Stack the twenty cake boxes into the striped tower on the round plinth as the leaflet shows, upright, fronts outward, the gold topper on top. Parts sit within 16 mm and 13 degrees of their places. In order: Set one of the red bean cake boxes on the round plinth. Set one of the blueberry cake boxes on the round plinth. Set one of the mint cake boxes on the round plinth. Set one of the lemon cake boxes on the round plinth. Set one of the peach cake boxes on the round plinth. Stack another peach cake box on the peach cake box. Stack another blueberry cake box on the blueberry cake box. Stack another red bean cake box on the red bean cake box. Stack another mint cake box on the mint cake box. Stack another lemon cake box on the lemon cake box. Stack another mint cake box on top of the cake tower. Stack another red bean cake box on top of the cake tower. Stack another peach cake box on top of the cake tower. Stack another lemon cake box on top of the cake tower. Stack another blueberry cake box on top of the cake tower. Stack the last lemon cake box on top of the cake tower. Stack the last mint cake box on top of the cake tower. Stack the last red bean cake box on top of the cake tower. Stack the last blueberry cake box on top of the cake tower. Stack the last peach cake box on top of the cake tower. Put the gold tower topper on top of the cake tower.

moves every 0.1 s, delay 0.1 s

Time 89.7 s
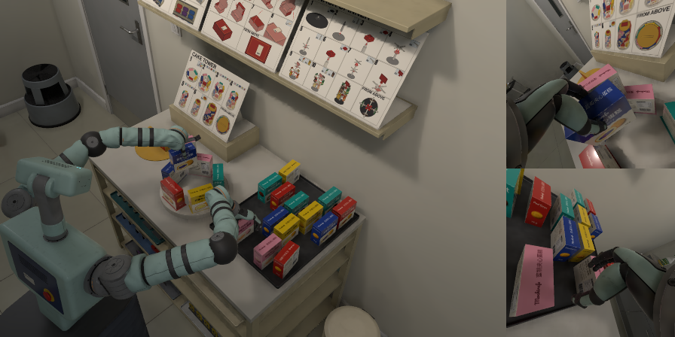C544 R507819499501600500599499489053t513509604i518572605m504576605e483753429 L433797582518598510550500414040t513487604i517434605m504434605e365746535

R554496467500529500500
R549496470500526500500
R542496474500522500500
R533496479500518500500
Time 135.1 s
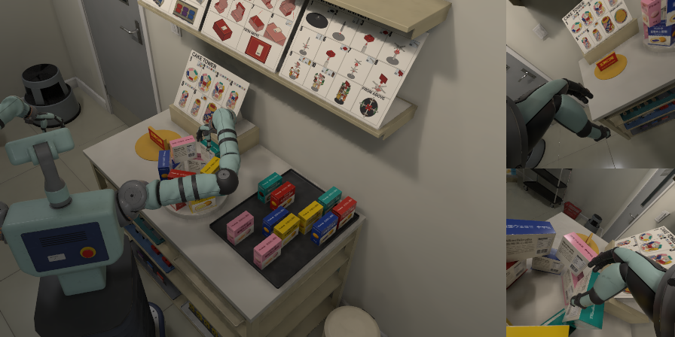C544 R455791589483598487443501582060t513503605i518576606m503575605e483761505 L296791606515598489441500420061t512497604i518424605m503424605e246759527

hold
hold
R506498497500505500500
R516498495500511499500
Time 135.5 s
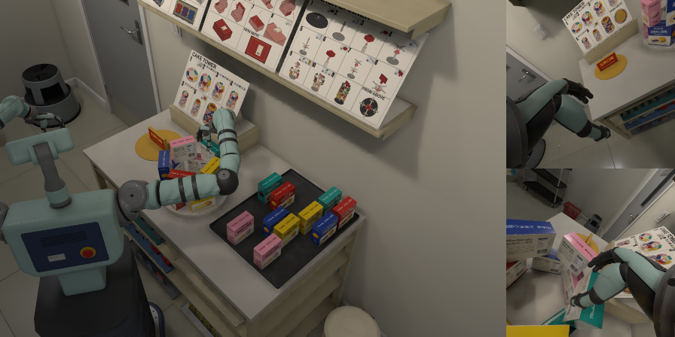C544 R455791589483598488443501582060t513503605i518576606m503575605e483761505 L296790606515598489441500420061t512497604i518424605m503424605e246759527

R531498491501519498500
R544498488501528498500
R553498485501533498500e501513476
R558498484501536497500e500510478
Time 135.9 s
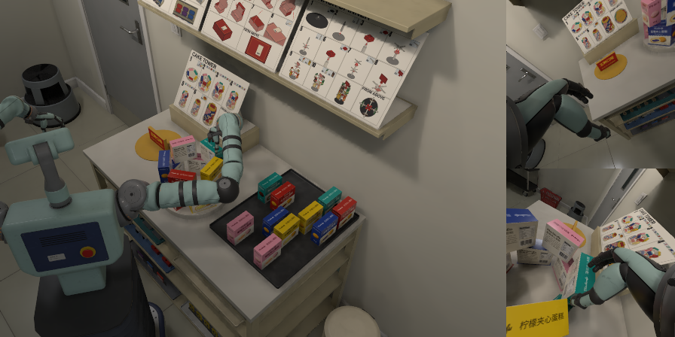C544 R471791586482598495475501597060t513503605i518576606m503575605e484767494 L296790606515598489441500420061t512497604i518424605m503424605e246758527

R558499485500538496500e499503481
R558500485499538496500e498498485
R557502486499537496500e498495488
R556506487499538496500e499493494
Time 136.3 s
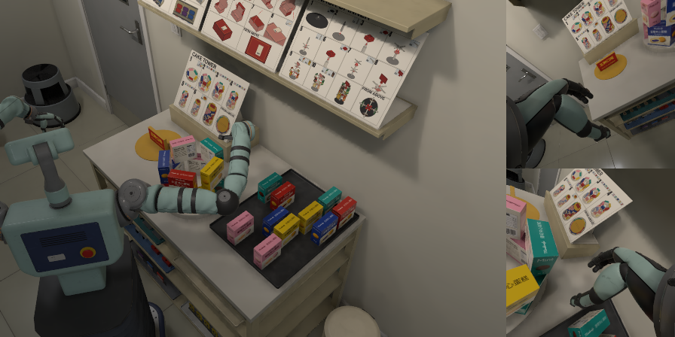C544 R498791580485599504531501595060t513503605i518576606m503575605e483768486 L296791606515598489441500420061t512497604i518424605m503424605e246759527

R550510488499538497500e499490497
R543515488498538497500e500489504
R533516491498538497500e500487509
R525516493498538497500e500483514
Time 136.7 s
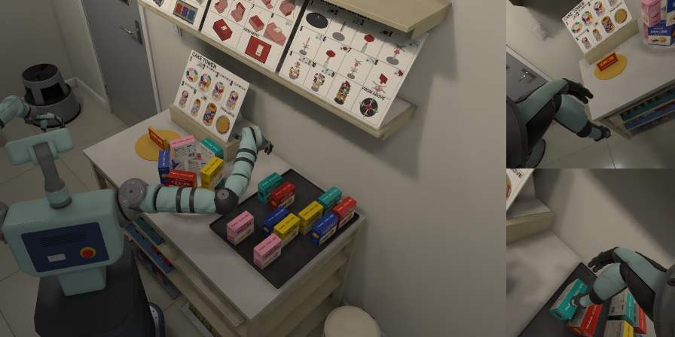C544 R519797576492599508578502563060t513503605i518576606m503575605e483763487 L296790606515598489441500420061t512497604i518424605m503424605e246759527

R516516495497538497500e500483522
R508516498497538498500e500484529
R503516499497538499500e499486535
R501515499497537499500
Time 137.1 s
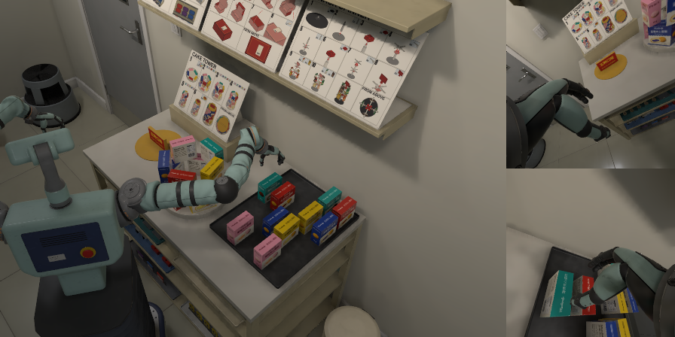C544 R525804575498600507598501517060t513503605i518576606m503575605e483758494 L296790606515598489441500420061t512497604i518424605m503424605e246759527

R499516499496537499500
R498515499496536500500
R498513500497533500500
R499511500498528500500
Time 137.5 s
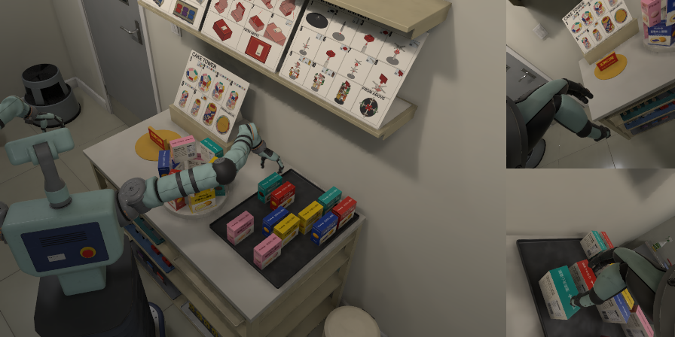C544 R526813574501600502590500457060t513503605i518576606m503575605e479752516 L296790606515598489441500420061t512497604i518424605m503424605e246759527

R499508499499522501500
R499505499499517501500
R499503499499512500500
R499501499499507500500
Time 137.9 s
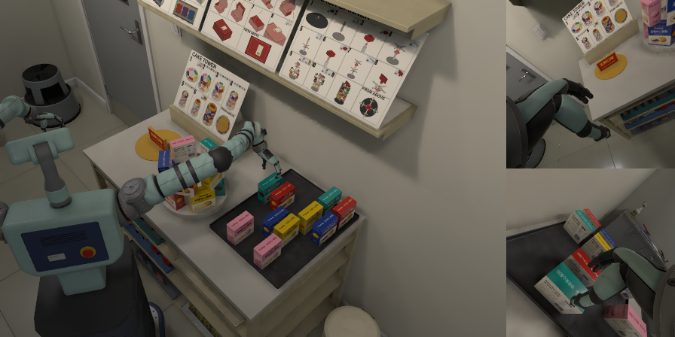C544 R526817575500600500572500431060t513503605i518576606m503575605e475753527 L296790606515598489441500420061t512497604i518424605m503424605e246758527

R499499498500503500500
R499498498
hold
hold
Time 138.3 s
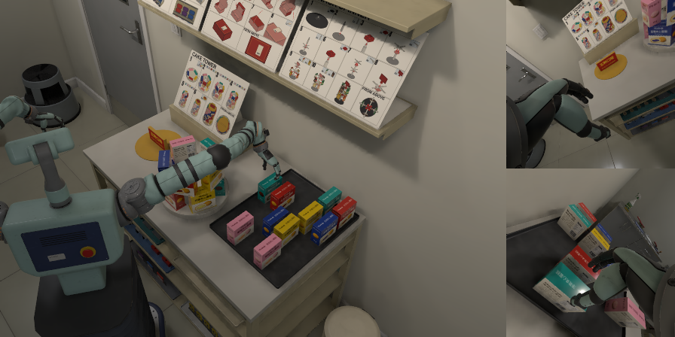C544 R526818575500600500569500427060t513503605i518576606m503575605e475753527 L296790606515598489441500420061t512497604i518424605m503424605e246758527

R499504499
R499512499
R499521498
R499527498t500501500i500498500m500497500
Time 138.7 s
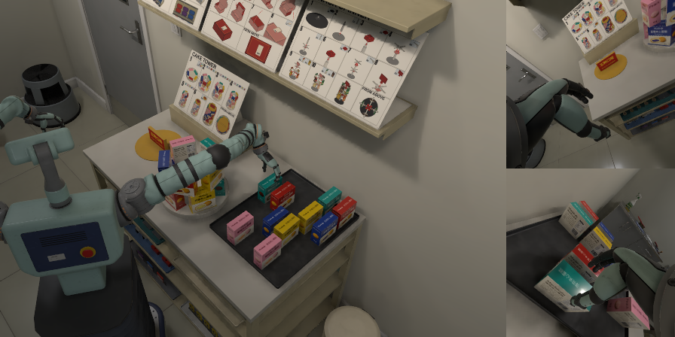C544 R526824575500600500569500427060t513503605i518576606m503575605e475755529 L296790606515598489441500420061t512497604i518424605m503424605e246759527

R499525499t500507500i500493500m500492500
R499520499t500511500i500489500m500489500
R498513498t500510500i500490500m500495500
R499507498t500503500i500496500m500495500
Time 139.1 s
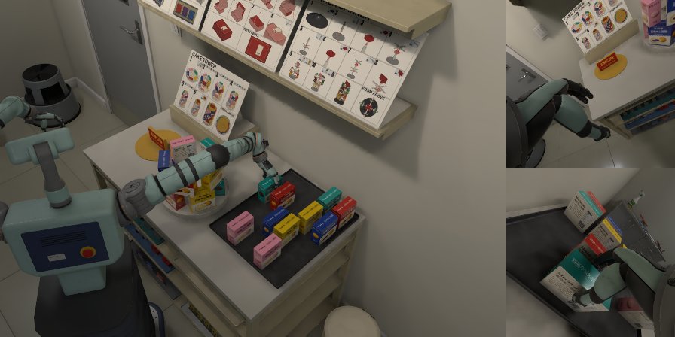C544 R526834575500600500569500427044t513510605i518567606m503567605e474758533 L296790606515598489441500420061t512497604i518424605m503424605e246758527

R499502499t500503499i500498499m501498499
Rt501515498i500491499m501493499
Rt502526494i499484496m501491497
Rt502529493i499482496m500490497
Rt502527493i499482496m500488497
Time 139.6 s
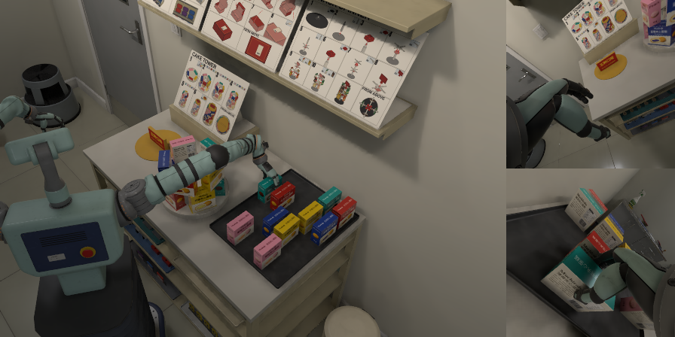C544 R526835575500600500569500428040t513513604i517565605m504565605e473759533 L296790606515598489441500420061t512497604i518424605m503424605e246759527

R499496499t502524494i500484497m500489498
R499491499t502522495i500485497m500490498
R499478498t501518497i500488498m500492499
R499463498t501515498i500490499m500493499
R499447498t500512498i500492499m500494499
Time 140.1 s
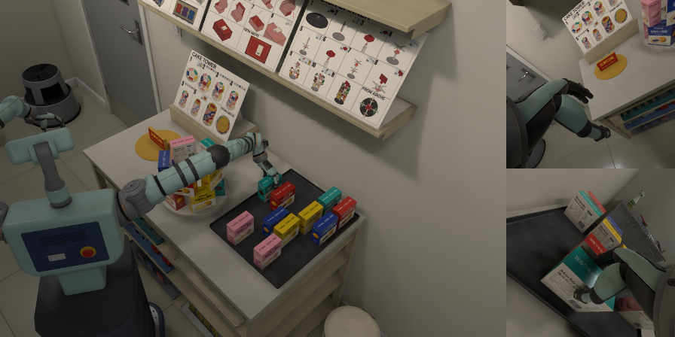C544 R526828575500600500569500428040t513512604i518564605m503565605e475756530 L296790606515598489441500420061t512497604i518424605m503424605e246758527

R498436499t500510499i500494499m500495499
R494432500500497500500t500509499i500495499m500496499
R488433502499491500500
R477438507499482500500t500513498i500493499m500495499
